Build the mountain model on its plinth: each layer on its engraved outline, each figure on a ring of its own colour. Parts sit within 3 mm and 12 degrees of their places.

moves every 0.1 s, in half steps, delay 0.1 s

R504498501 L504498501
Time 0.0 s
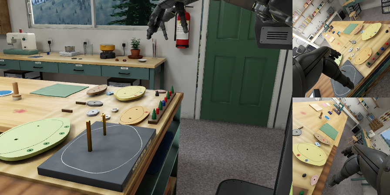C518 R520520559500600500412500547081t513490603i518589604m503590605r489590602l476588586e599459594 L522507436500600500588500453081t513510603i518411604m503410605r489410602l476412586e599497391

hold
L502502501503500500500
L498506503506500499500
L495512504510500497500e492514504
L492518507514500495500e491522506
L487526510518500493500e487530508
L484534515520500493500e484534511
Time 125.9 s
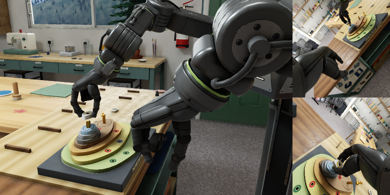C518 R466558396500600500403500523022t513521605i520555605m506555605r491534552l482534546e514495461 L508549326500600500587500450014t512479604i513442606m506463562r492466555l482467550e601511307

hold
hold
R499498504
Ri500498500m499496499r500500499
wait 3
R502502504503502500500
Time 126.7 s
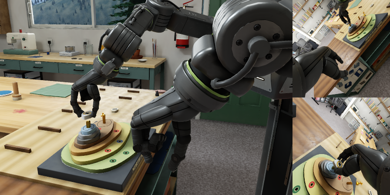C518 R466558396500600500403500523022t513521605i520555606m505555606r491534551l482534546e514496461 L508549326500600500587500450014t512479604i513442606m506463562r492466555l482467550e601511307

R502508504506502499500e498522489
R503514502506502499500e497530488
R503520502e494534491
R500522503e496526495
R500524503e497526498
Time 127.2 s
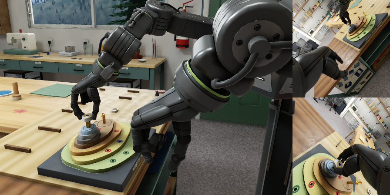C518 R466560396501600503403500524022t513521605i520555606m505555606r491534551l482534546e513499460 L508549326500600500587500450014t512479604i513442606m506463562r492466555l482467550e601511307

R500524503e496528495
R502522504e495530496
R502514504
hold
Rt499506498
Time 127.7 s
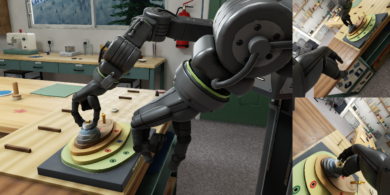C518 R466565396501600503403500524022t513520605i520554606m505554606r491534551l482534546e512504461 L508549326500600500587500450014t512479604i513442606m506463562r492466555l482467550e601511307

hold
hold
R500498503t500503500i500499500m500499500
Rt500500501i500501500m500499500
R500496503t500499500m500501500
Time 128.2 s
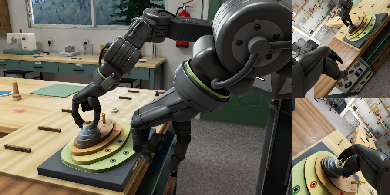C518 R466565396501600503403500524022t512520604i520554606m505555606r491534551l482534546e512504461 L508549326500600500587500450014t512479604i513442606m506463562r492466555l482467550e601511307

Rt500499500i500502500m500502500
Rt500498500i500503500m500503500
R503494502t500498500i500503500m500504500
R503480502t500496500i500504500m500504500
R503464502t500498500i500504500m500504500r500500501l500500501e505472496
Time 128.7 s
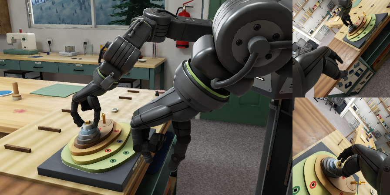C518 R466565396501600503403500524028t512517605i520557606m505558606r491534551l482534546e512504461 L508549326500600500586500450014t512479604i513442606m506463562r492466555l482467550e601511307

R502450504t500501500m500502500r500500502e508458496
R503444502i500501500r500499502l500499502e509458494
R503450502r500499502l501499502e509466494
R502462501r500500502l501499502e508476493
R500476503r500500502
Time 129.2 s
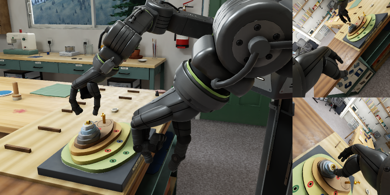C518 R466555396500600503403500524031t512517605i520561606m505561606r492533553l482533548e514497461 L509549326500600500586500450014t512479604i513442606m506463562r492466555l482467550e601511307

Rl500500501
Rr500500501l500500501
hold
hold
B496499500
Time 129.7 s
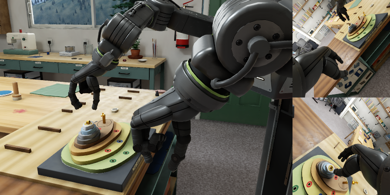C518 R466553396501600503403500524031t513517605i520561606m505561606r492533555l482533550e514494461 L508549326500600500586500450014t512479604i513442606m506463562r492466555l482467550e601511307

B484495500
B470491500
B463490500
B467491500
B479494500
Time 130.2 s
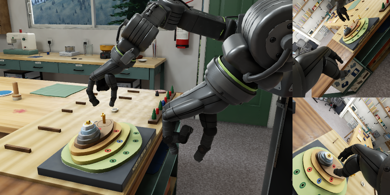C518 R479552403500600502403500524031t513517605i520561606m505561606r492533555l482533550e524494467 L521548333500600500586500450014t512479604i513442606m506463562r492466555l482467550e612511312

hold
hold
L493504500500500500500
hold
hold
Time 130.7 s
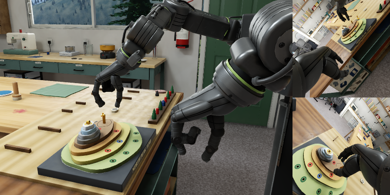C518 R480554404501600503403500524031t513517605i520561606m505561606r492533555l482533550e529495468 L522550333501600500586500450014t512479604i513442606m506463562r492466555l482467550e615511315

hold
hold
hold
hold
hold
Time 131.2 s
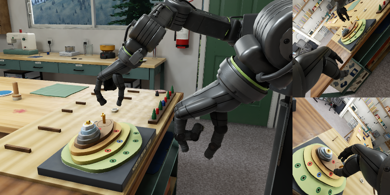C518 R481553404501600503403500524031t513517605i520561606m505561606r492533555l482533550e529495469 L523549334500600500587500450014t512479604i513442606m506463562r492466555l482467550e616511315

hold
R510498527500492500500t500496500i500504500m500504500e498478523
R515500554500484500500t500491500i500510500m500510500e498452553
R525500591500476500500t500490500e498434593
R533498617498468499500e499440626
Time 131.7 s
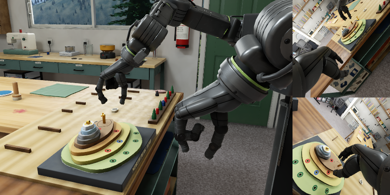C518 R482553409500600503402499518042t512512605i520567606m505567606r492533555l482533550e529491473 L523549334500600500586500450014t512479604i513442606m506463562r492466555l482467550e616511315

R540498634500464497500t500497499e502454651
R543498639500460497500e507480665
R542500641500460497500
R542500641501460498500
R542500641501460498500
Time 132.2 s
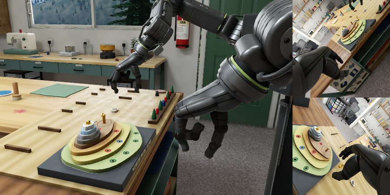C518 R490553437499600502400499491051t512508604i520571606m505571606r492533555l482533550e530482505 L523549334500600500586500450014t512479604i513442606m506463562r492466555l482467550e616511315

R543500639501460498500
R543500639500460497500e576552666
R542500638500460497500e593570664
R542500638501460498500e607588652
R541500640501460498500e623596636
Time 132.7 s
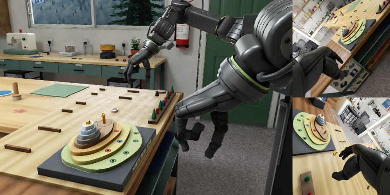C518 R499553467499600501408500462051t512508604i520571606m505571606r492533555l482533550e543490542 L523549334500600500586500450014t512479604i513442606m506463562r492466555l482467550e616511315

R541500640501460498500
R541500640500460500500
R541500640500460500500
R541500640501460498500
R541500640501458498500
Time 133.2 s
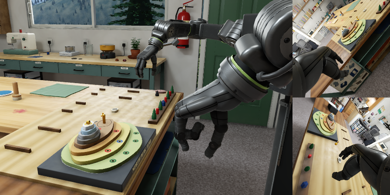C518 R507553496499600501423500437051t512508604i520571606m505571606r492533555l482533550e572510566 L523549334500600500587500450014t512479604i513442606m506463562r492466555l482467550e616511315

R541500640501458498500e598570516
R541502640500458500500e582558506
R542506638500460500500e572532504
R542512638501460498500e558508503
R542518638501460498500e545486503
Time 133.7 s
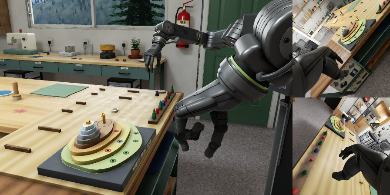C518 R515553525498600500445499416051t512508604i520571606m505571606r492533555l482533550e594524570 L523549334500600500587500450014t512479604i513442606m506463562r492466555l482467550e616511315

R540530637501460498500e532472504
R538546630501462498500e522464504
R532566614501468498500e509458504
R528580596503472500500e495458504
R520586570503480500500e483464502
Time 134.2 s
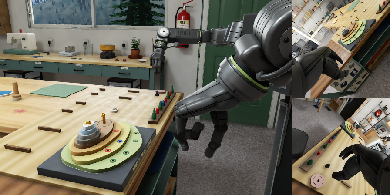C518 R523563552499600499470499405051t512508604i520571606m505571606r492533555l482533550e601519571 L523549334500600500587500450014t512479604i513442606m506463562r492466555l482467550e616511315

R514582545503488500500e479472502
R509570524503494500500e479480502
R506554512e483492500
R504530505
hold
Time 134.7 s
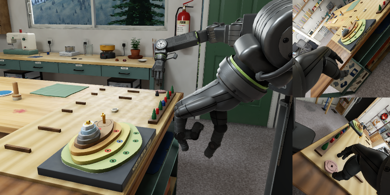C518 R525579560499600500477500403051t512508604i520571606m505571606r492533555l482533550e597514571 L523549334500600500587500450014t512479604i513442606m506463562r492466555l482467550e616511315

hold
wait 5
R501500498
R502500497
hold
hold
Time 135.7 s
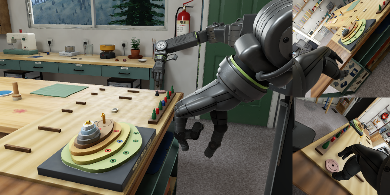C518 R525579560499600501477500403051t512508604i520571606m505571606r492533555l482533550e597514571 L523549334500600500587500450014t512479604i513442606m506463562r492466555l482467550e616511315

hold
R502514497498500499500
R506530495
R505538496
R504536498
R503530500
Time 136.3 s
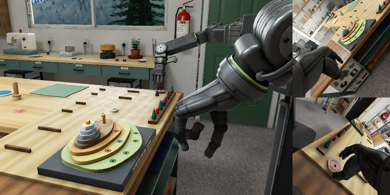C518 R526584559500600500477500403051t512508604i520571606m505571606r492533555l482533550e596514571 L523549334500600500587500450014t512479604i513442606m506463562r492466555l482467550e616511315

R503524500
hold
R501506498
hold
Rt500504501i500498500m501497500
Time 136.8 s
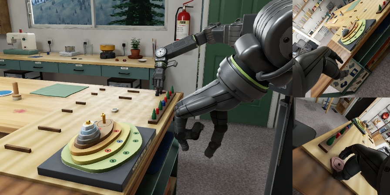C518 R526588559500600500477500403050t512508604i520571606m505570605r492533555l482533550e594514571 L523549334500600500587500450014t512479604i513442606m506463562r492466555l482467550e616511315

Rt500506501i500496500m500495500
Rt500506500i500496500
Rt500504500i500496500m500495500
Rt500504500i500495500m500495500
Rt500504500i500495500m500495500
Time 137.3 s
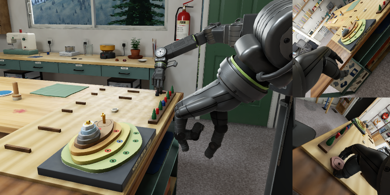C518 R526588559500600500477500403041t513514605i520567606m505568605r492533555l482533550e594514571 L523549334500600500587500450014t512479604i513442606m506463562r492466555l482467550e616511315

Rt500504500i500495500m500495500
Rt500505500i500494500m500495500
Rt500500499i500498500m500494500
Rt500502499i500498499m500499499
Rt500506499i499497499m500498499r500500499l500500499
Rr500500498l500500498
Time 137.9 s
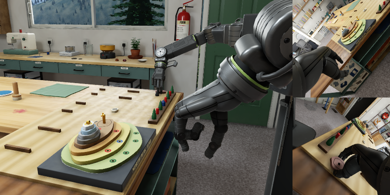C518 R526588559500600500477500403037t512514604i520563606m505564606r492533555l482533550e594514571 L523549334500600500587500450014t512479604i513442606m506463562r492466555l482467550e616511315

hold
Ri500496500r500500498l501501498
Rr500501498
Rl500501498
hold
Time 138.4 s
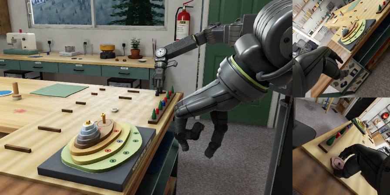C518 R526588559500600500477500403036t512515605i520563606m505564605r492534553l482533547e594514571 L523549334500600500587500450014t512479604i513442606m506463562r492466555l482467550e616511315

hold
R502484501
R501462498
R497430488500504500500
R493406472500508500500
R484398448500518500500
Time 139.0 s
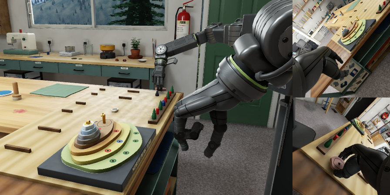C518 R525583559500600500477500403036t512515605i520563606m505564605r492534552l482534546e596514571 L523549335500600500587500450014t512479604i513442606m506463562r492466555l482467550e616511315

R475404427500524500500
R466422405500532500500
R461440391498536499500
R458458382497540500500e477498500
R456470375497542500500t502505499r500500499e466502499
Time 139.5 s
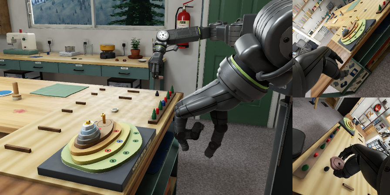C518 R519564543500600501459501409036t512515605i520563606m505564605r492534552l482534546e599512571 L523549334500600500587500450014t512479604i513442606m506463562r492466555l482467550e616511315

R455482372498544503500
R454488371498544503500
R454494371498544503500
R454496371499542502500
R454500371499542502500
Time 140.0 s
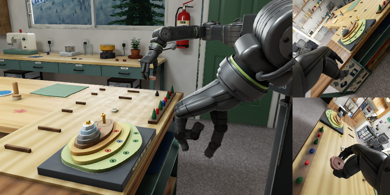C518 R509560516500600501432501427036t513515604i520563606m505564605r492534551l482534546e588512570 L523549334500600500587500450014t512479604i513442606m506463562r492466555l482467550e616511315

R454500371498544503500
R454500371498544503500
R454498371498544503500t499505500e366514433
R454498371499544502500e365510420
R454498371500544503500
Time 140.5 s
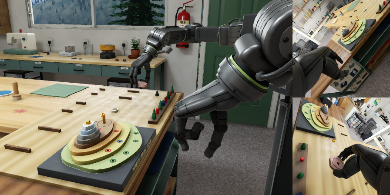C518 R499560488501600500412501452036t513515604i520563606m505564605r492534551l482534546e563515562 L523549334500600500587500450014t512479604i513442606m506463562r492466555l482467550e616511315

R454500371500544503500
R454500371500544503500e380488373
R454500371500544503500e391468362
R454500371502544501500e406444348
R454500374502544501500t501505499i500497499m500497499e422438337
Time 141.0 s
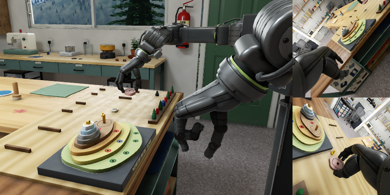C518 R489560461501600499402500482033t512517605i520562606m505563605r492534551l482534546e536514538 L523549334500600500587500450014t512479604i513442606m506463562r492466555l482467550e616511315

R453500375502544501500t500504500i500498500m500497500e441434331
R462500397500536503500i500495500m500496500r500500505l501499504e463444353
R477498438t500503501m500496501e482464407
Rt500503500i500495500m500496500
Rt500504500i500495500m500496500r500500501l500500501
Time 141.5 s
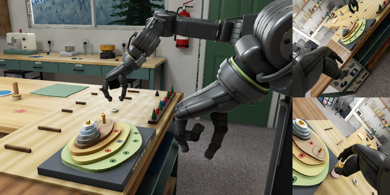C518 R480561436501600500401501510022t513523604i520556605m505559605r492534554l482533549e524502507 L523549334500600500587500450014t512479604i513442606m506463562r492466555l482467550e616511315

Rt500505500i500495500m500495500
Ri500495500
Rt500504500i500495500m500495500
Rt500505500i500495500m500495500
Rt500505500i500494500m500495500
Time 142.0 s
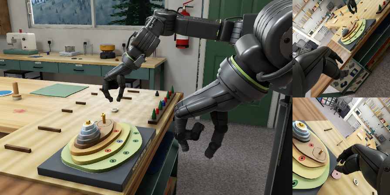C518 R479561436500600500401500511010t513528605i520549605m505552605r492534555l482533550e524502506 L523549334500600500587500450014t512479604i513442606m506463562r492466555l482467550e616511315

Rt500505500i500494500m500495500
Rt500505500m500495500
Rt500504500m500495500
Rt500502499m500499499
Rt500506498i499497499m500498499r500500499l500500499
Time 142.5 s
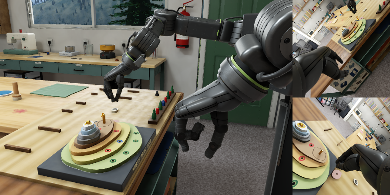C518 R479561436500600500401500511000t513534605i520543606m505545605r492534555l482533550e524502506 L523549334500600500587500450014t512479604i513442606m506463562r492466555l482467550e616511315

Rt500505498r500500498l500500498
Rt500505499
Rt500498500i500506501m500497498
Rt500482503i500521503m499490485
Rt499466502i497537501m499489471r500500501l500500501
Rt500461499i494539498m500495464r500500502
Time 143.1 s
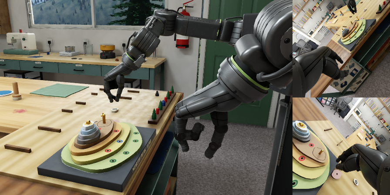C518 R479561436500600500401500511005t512528606i521554608m504537597r492534554l482533548e524502506 L523549334500600500587500450014t512479604i513442606m506463562r492466555l482467550e616511315

Rt501468496i494527496m501502472
Rt501482496i495514496m501504486l501500501
hold
Rm500501499
Rm500500499
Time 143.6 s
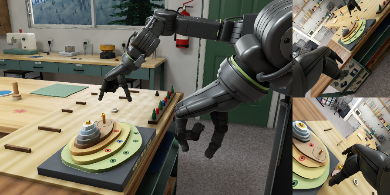C518 R479561436500600500401500511059t513491604i513587605m505536563r492534555l482533550e524502506 L523549334500600500587500450014t512479604i513442606m506463562r492466555l482467550e616511315

hold
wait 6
R499498512496494499500t500503501i499499500
R499500522493486500500t500511501i499493501e508492536
R495502536488474499500t500516501i500488501
R495506546484466498500i500490500
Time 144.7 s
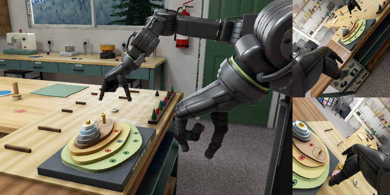C518 R479561437500600498400500508055t513493604i513584605m505536562r492534556l483533550e525501508 L523549334500600500587500450014t512479604i513442606m506463562r492466555l482467550e616511315

R493514552482462497500t500504500
R494524555481460498500t500502500
R492540554481462498500t500508500i500499500m500500499r500500499
R493552550483464500500t500503500i500499500m500501500r499500500
R495564541486472499500t500502500i500498500m500501500r499500500
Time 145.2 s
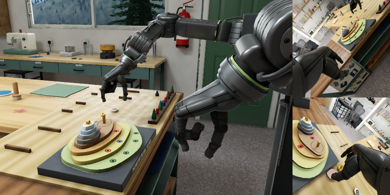C518 R478565447504599487402501481036t513506605i513573606m505536562r492534555l483533550e530505526 L523549334500600500586500450014t512479604i513442606m506463562r492466555l482467550e616511315

R496568529491482498500t500502500i500495500m500500499r500500498l500500499
R500562517494490498500t500499500i500501500m500499500r501500500l500500501e501528506
R501548508t500504500i500497500m500499499r500500499l500500499
R502528504t500498500i500501500m500500501r500500501l500500501
hold
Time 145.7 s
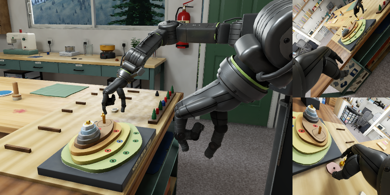C518 R477578452507598481406501467032t513509605i513571606m505536562r492534555l482533550e532513531 L523549334500600500587500450014t512479604i513442606m506463562r492466555l482467550e616511315

hold
hold
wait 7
R500514503499500502500
R500530503
R499538502
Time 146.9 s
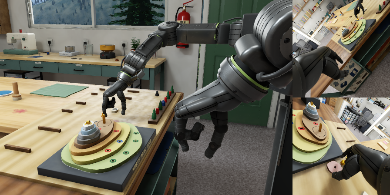C518 R477580452507598480406500467034t513508605i513571606m505537562r492534555l482533550e532514531 L523549334500600500587500450014t512479604i513442606m506463562r492466555l482467550e616511315

R502536501
R502530501
R502524501
R502516501
hold
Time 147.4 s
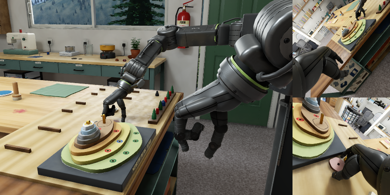C518 R476588452507598480406500467034t513508605i513571606m505537562r492534555l482533550e532518530 L523549334500600500587500450014t512479604i513442606m506463562r492466555l482467550e616511315

hold
Rt500503500i500499500
Rt500505500i500496500
hold
Ri500496500
Ri500496500
R500502503i500495500
Rt500501500
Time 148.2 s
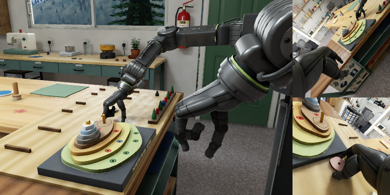C518 R476588452507598480406500467032t513508605i513568606m505537562r492534555l482533550e532518530 L523549334500600500587500450014t512479604i513442606m506463562r492466555l482467550e616511315

Ri500495500
Ri500495500
Ri500494500
Ri500494499
Ri500492499
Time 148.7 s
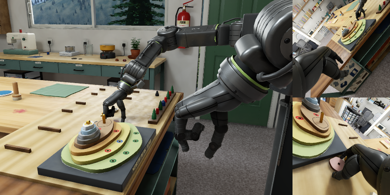C518 R476588452506598480406499467030t513508605i513565606m505537562r492534555l482533550e532518530 L523549334500600500587500450014t512479604i513442606m506463562r492466555l482467550e616511315

hold
Rt499500500i500495500
Rt500501500i500499500
Rt500504500i500498500m500500499r500500499l500500499
Rm500500498r500500498l500500498
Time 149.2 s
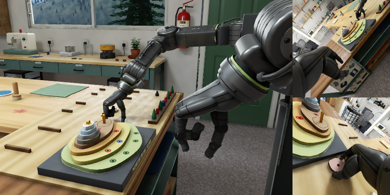C518 R476588452507598480406500467027t513509605i513559605m505537562r492534555l482533550e532518530 L523549334500600500587500450014t512479604i513442606m506463562r492466555l482467550e616511315

Rt500505500i501497500
Rm500500498r500500498
hold
hold
R503492502500498500500
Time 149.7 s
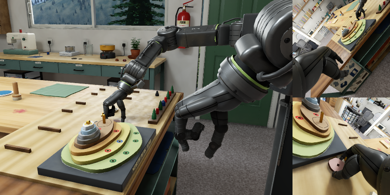C518 R476588453507598480406500467026t513509605i513559606m505537560r492534553l482533548e532518530 L523549334500600500587500450014t512479604i513442606m506463562r492466555l482467550e616511315

R505482504500494500500
R505478506500488500500t500505500i500496499l501501499
R510478510500480500500
R514484515500470500500e504476511
R517490518501462498500
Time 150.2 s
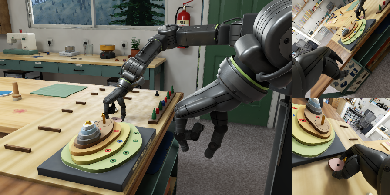C518 R477585453508598481408500461025t513510605i513559606m505537559r492534553l482533547e532516532 L523549334500600500587500450014t512479604i513442606m506463562r492466555l482467550e616511315

R517492520500458500500
R517494520500458500500
R517498520500458500500
R516498519500460500500
R515500516500466500500
